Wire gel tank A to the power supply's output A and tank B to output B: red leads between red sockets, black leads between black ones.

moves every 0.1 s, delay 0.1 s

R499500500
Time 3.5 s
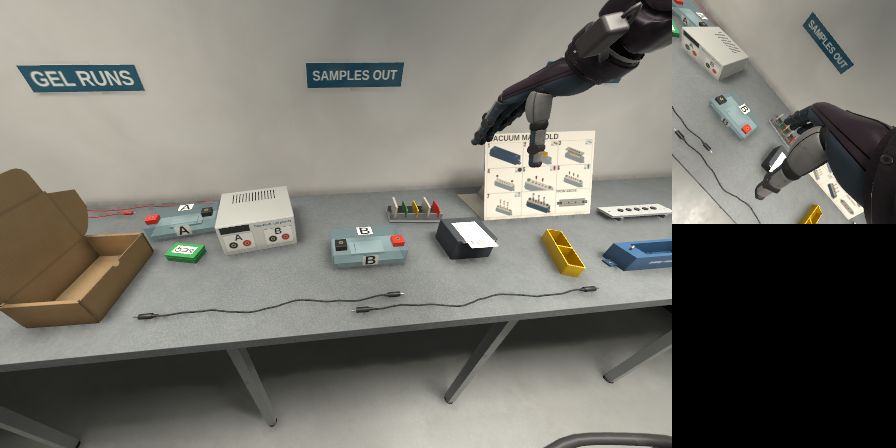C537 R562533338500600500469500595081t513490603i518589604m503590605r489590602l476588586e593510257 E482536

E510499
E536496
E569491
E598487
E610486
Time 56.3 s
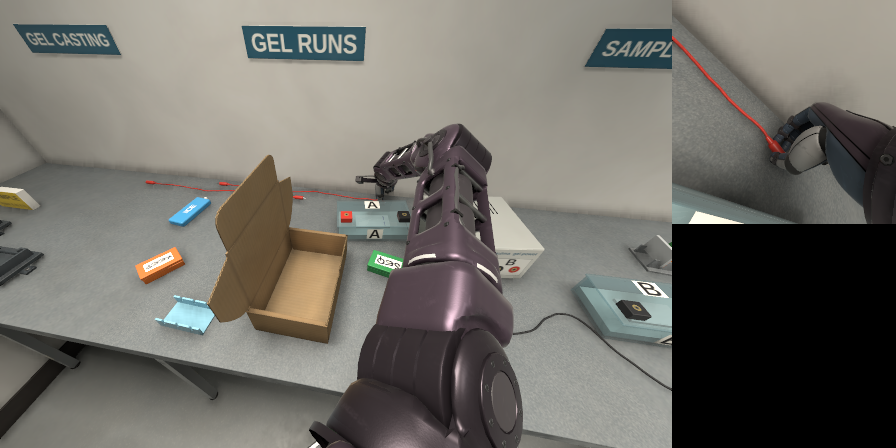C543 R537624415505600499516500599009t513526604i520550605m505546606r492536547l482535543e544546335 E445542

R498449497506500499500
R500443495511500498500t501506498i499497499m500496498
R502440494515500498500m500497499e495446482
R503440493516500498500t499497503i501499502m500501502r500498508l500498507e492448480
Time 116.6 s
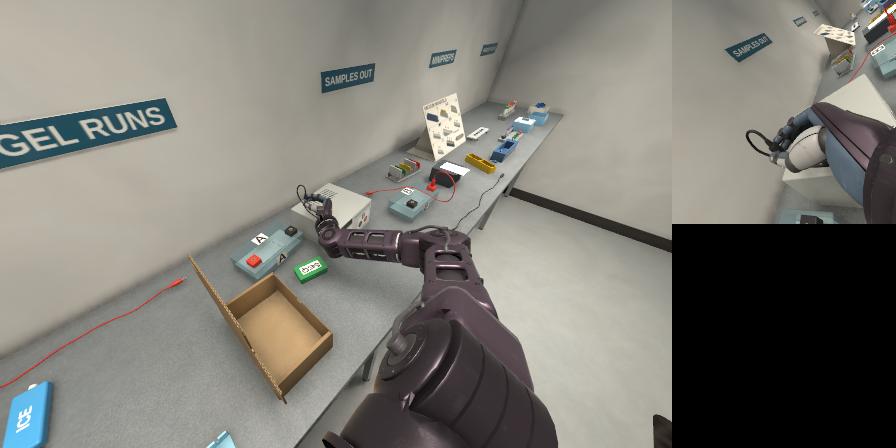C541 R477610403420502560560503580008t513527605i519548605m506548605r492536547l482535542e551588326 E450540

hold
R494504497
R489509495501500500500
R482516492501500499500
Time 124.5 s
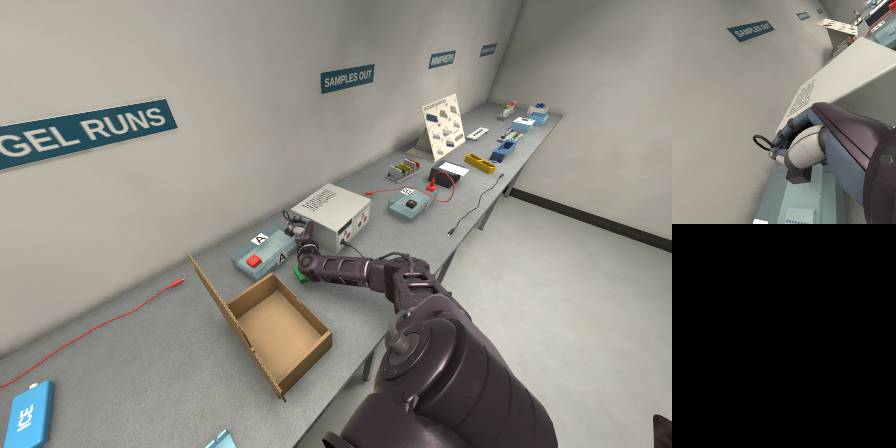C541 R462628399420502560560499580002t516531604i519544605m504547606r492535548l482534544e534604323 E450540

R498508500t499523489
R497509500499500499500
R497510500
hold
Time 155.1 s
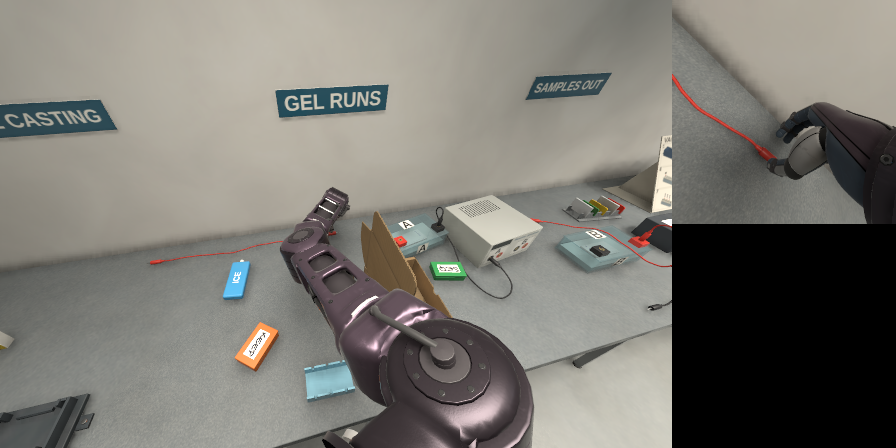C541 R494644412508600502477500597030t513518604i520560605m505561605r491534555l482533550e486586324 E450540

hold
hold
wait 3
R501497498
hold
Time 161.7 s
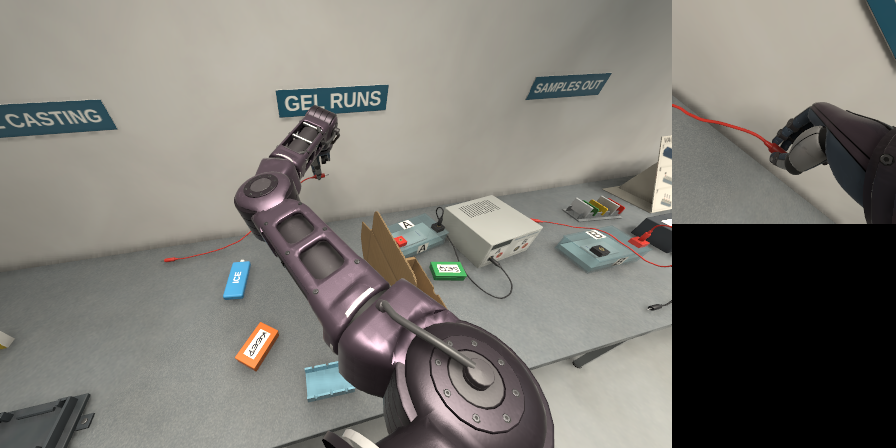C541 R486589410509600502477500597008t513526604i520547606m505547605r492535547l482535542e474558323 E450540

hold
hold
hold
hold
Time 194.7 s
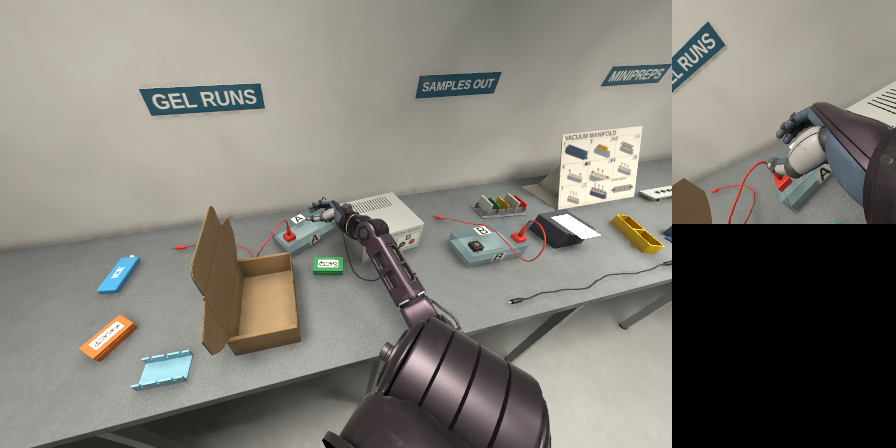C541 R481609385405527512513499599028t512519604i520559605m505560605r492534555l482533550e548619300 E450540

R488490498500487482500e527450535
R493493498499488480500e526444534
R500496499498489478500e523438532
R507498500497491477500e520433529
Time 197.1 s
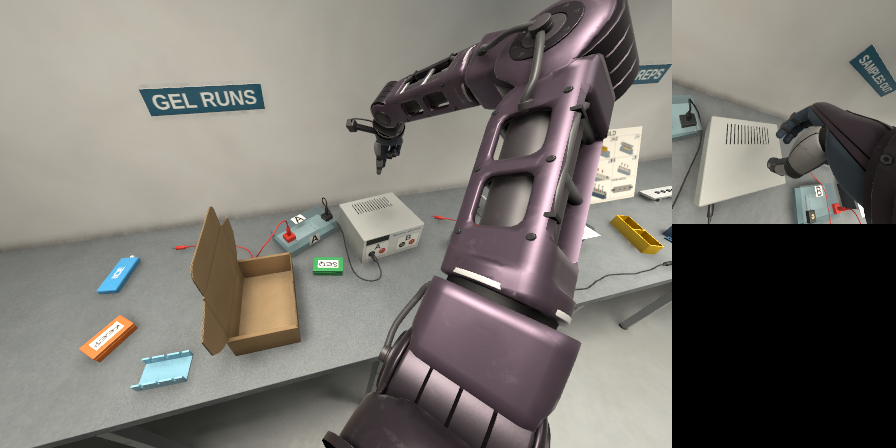C541 R529578396500600500527500596028t512519604i520559605m505560605r492534555l482533550e551511315 E450540

hold
B504502503
B514508511
B527516521
B539524531
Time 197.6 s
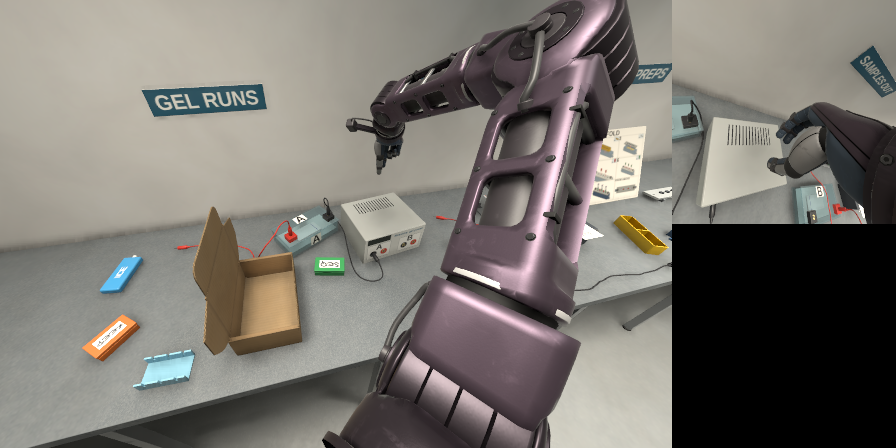C541 R529578396499600500527500596028t512519604i520559605m505560605r492534555l482533550e548511315 E450540

B547529539
B552533543
B552533542
B548530539
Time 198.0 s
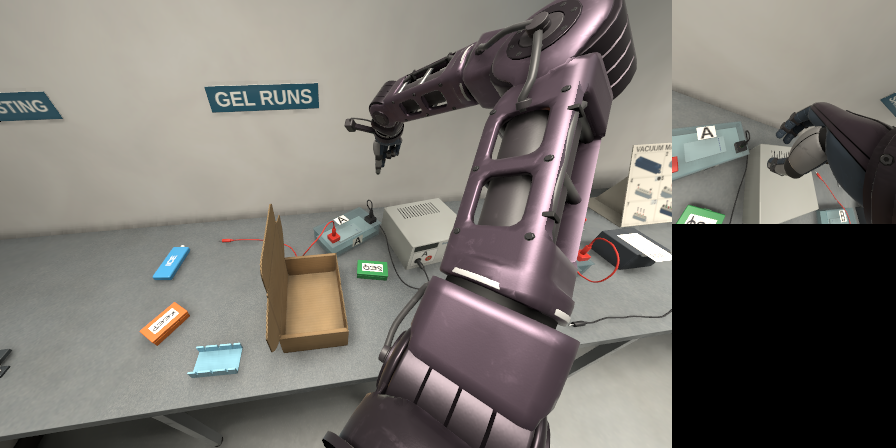C541 R528578395500600500527500596028t512519604i520559605m505560605r492534555l482533550e546511316 E450540

B539524532
B529517524
B516509513
B509504507
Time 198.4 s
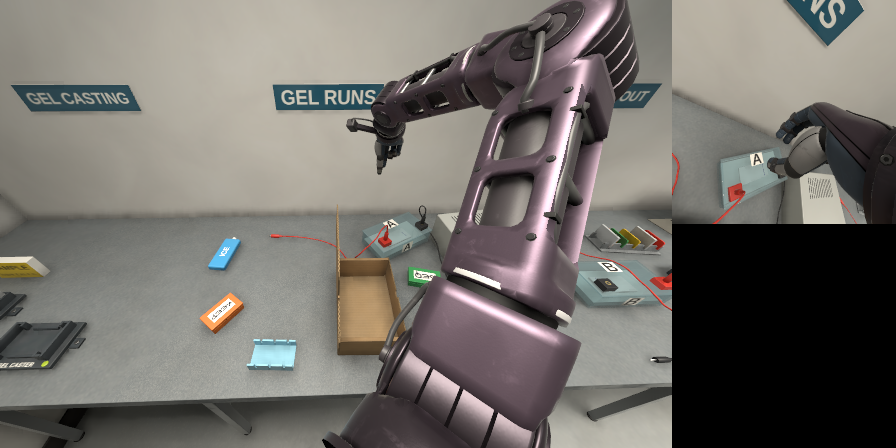C541 R530578395500600500527500596028t512519604i520559605m505560605r492534555l482533550e553511314 E450540

B514504510
B528509521
B542515531
B553519539
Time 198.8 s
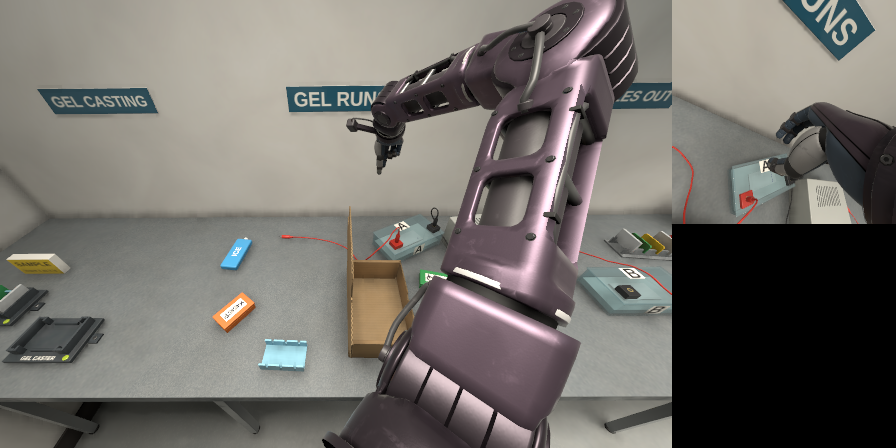C541 R528578396499600500527500596028t512519604i520559605m505560605r492534555l482533550e548512316 E450540

B558520542
B558520543
B552519539
B545516533
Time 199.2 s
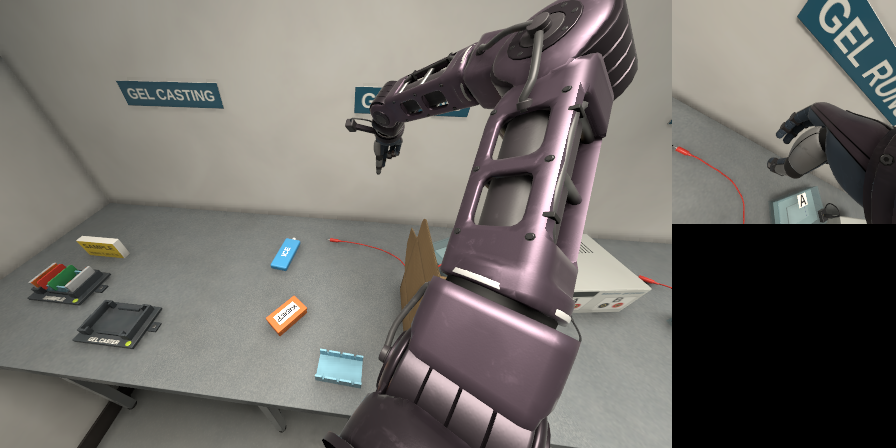C541 R529578395500600500527500596028t512519604i520559605m505560605r492534555l482533550e548511316 E450540

B532511524
B517505513
hold
hold
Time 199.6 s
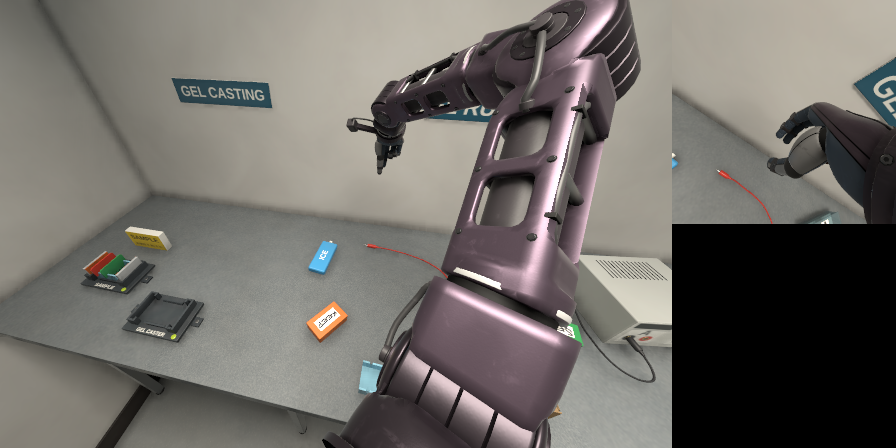C541 R530578395500600500527500596028t512519604i520559605m505560605r492534555l482533550e554511313 E450540

hold
hold
hold
hold
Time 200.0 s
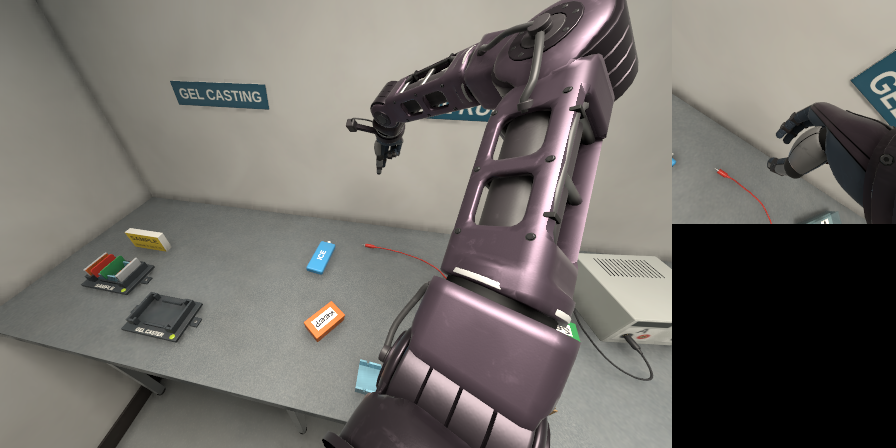C541 R529578396499600500527500596028t512519604i520559605m505560605r492534555l482533550e550511315 E450540

hold
hold
hold
hold
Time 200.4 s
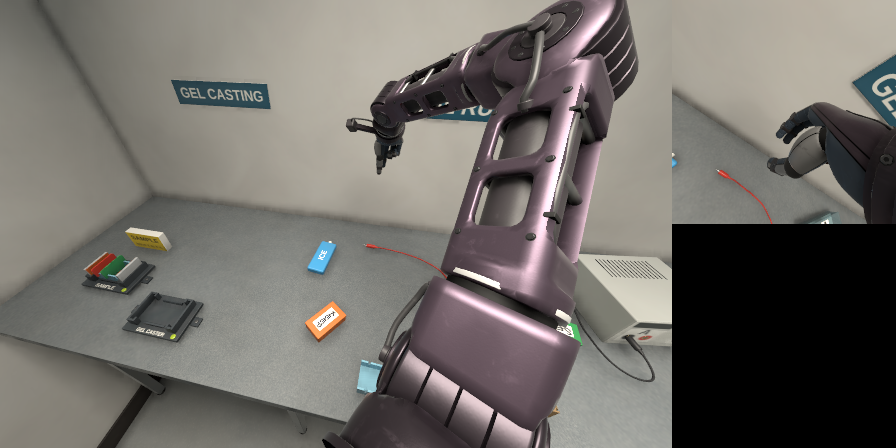C541 R529578396500600500527500596028t512519604i520559605m505560605r492534555l482533550e551511315 E450540

hold
R499502499
R500509499e501510501
R500518499e501519501
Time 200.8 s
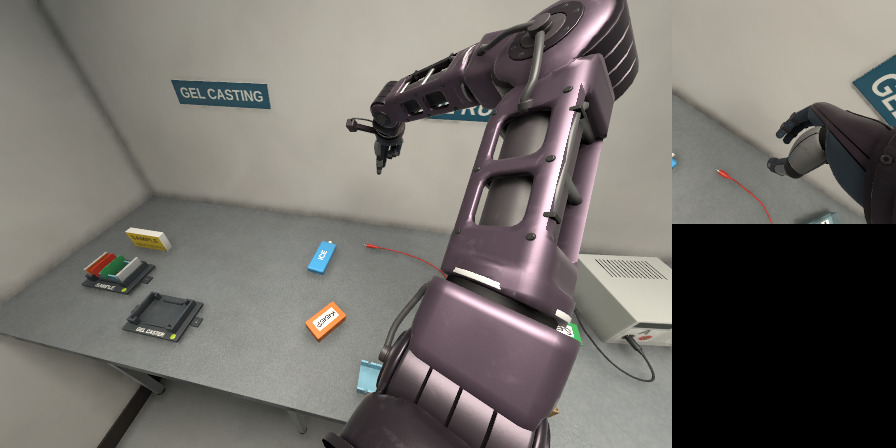C541 R529578396500600500527500596028t512519604i520559605m505560605r492534555l482533550e551511315 E450540

R499526499e500526501
R499528499e500528502
R499527499e500527501
R499525499e501527501
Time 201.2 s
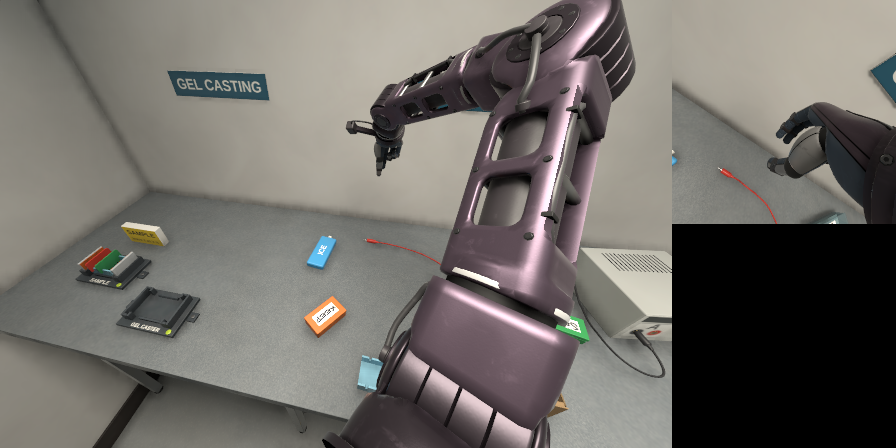C541 R529579396500600500527500596028t512519604i520559605m505560605r492534555l482533550e551513315 E450540

R499522499e501525500
R499515499e501521499
hold
hold
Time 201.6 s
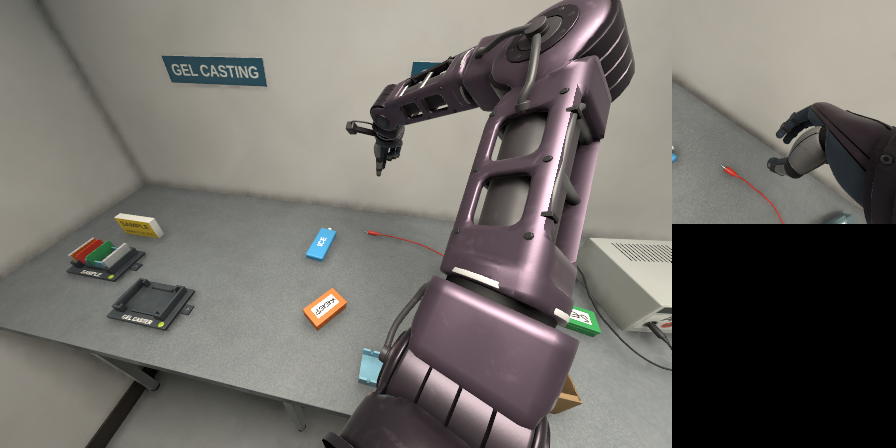C541 R529579396500600500527500596028t512519604i520559605m505560605r492534555l482533550e551512315 E450540

hold
hold
R500500499
R500501499t500499500i500501500m500501500
R500510499
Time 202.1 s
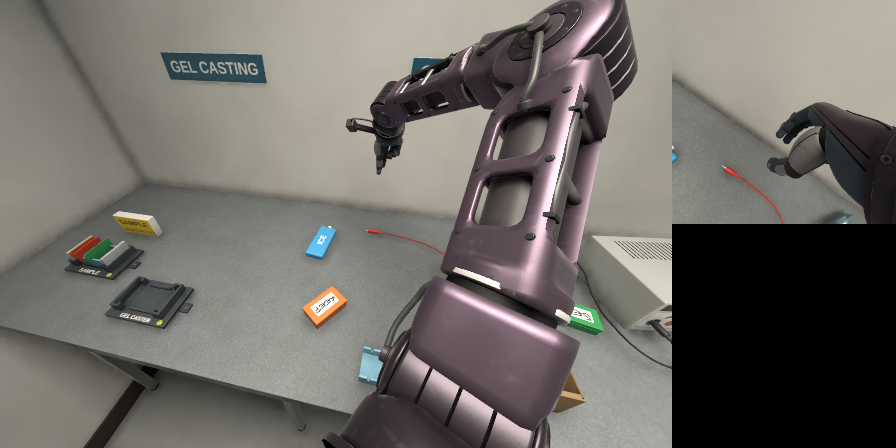C541 R529578396500600500527500596028t512519604i520559605m505560605r492534555l482533550e551511315 E450540

R499522498i500501500
R499540499
R499553499
R499560499e491523520
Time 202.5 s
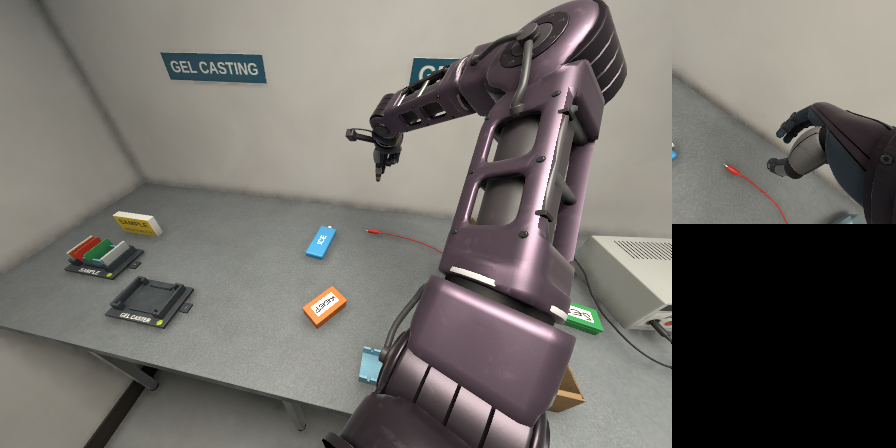C541 R529585396500600500527500596030t512518604i520561605m506561605r492534555l482533550e551514317 E450540

R499560498e491526521
R499554498e494527519
R499548498e498529517
R500544499
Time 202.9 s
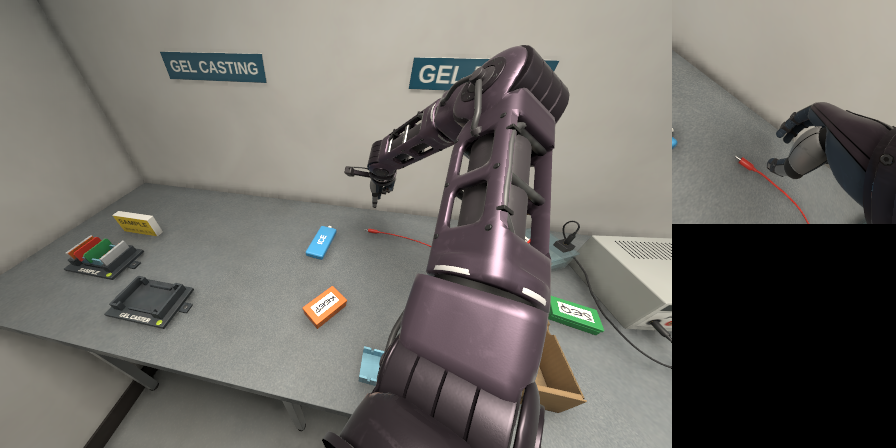C541 R529605395500600500527500596030t512518604i520561605m506561605r492534555l482533550e548522324 E450540

R500542499
R500535499
R500527499
R500515499
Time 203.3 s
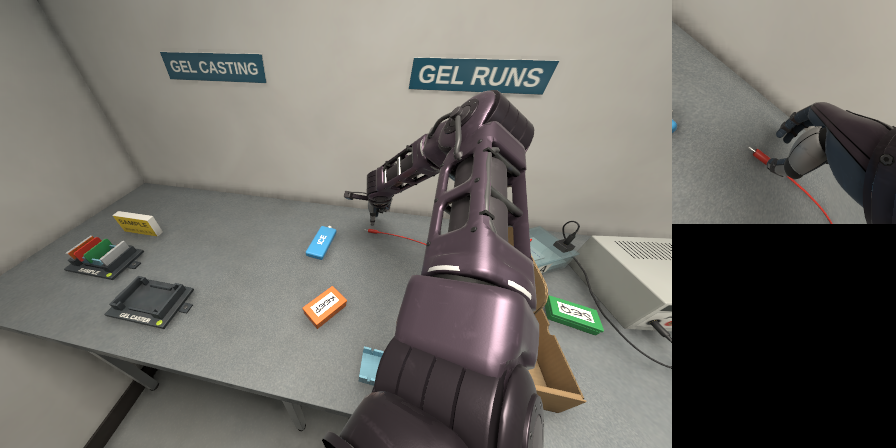C541 R529623395500600500527500596030t512518604i520561605m506561605r492534555l482533550e548534329 E450540

hold
hold
hold
hold
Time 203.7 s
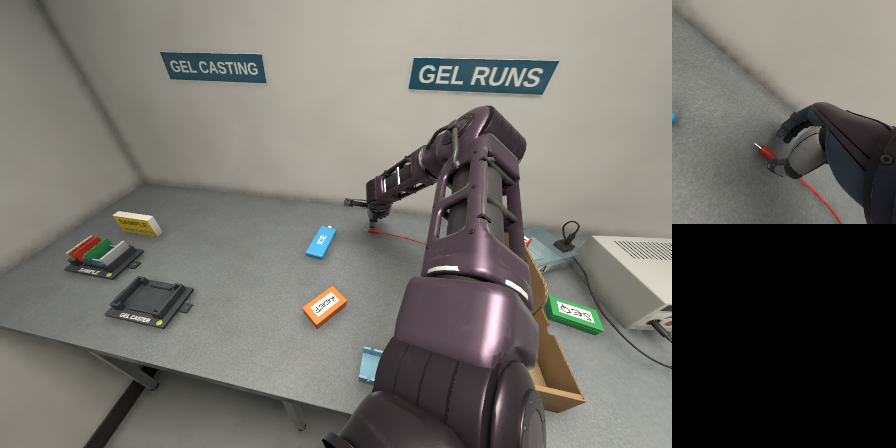C541 R529627395500600500527500596030t512518604i520561605m506561605r492534555l482533550e549537330 E450540

R502509499
R505518500
R505523500e499518505
R502519500
R500512499
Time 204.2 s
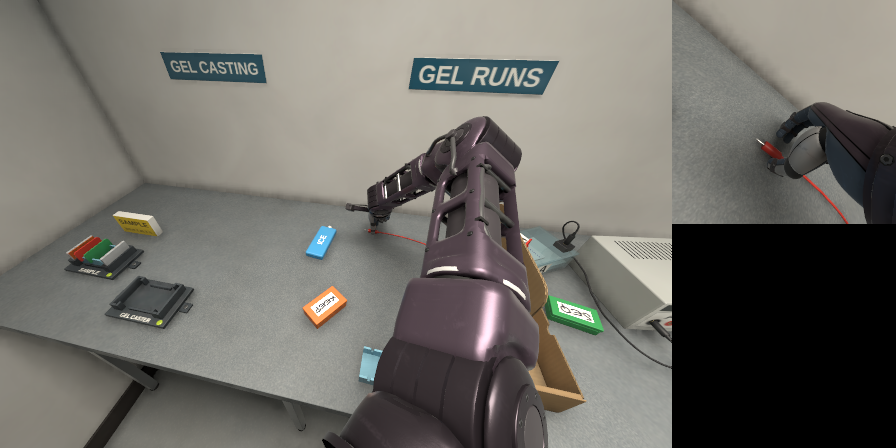C541 R531633396500600500527500596030t512518604i520561605m506561605r492534555l482533550e549542331 E450540

hold
hold
Rt501499500
hold
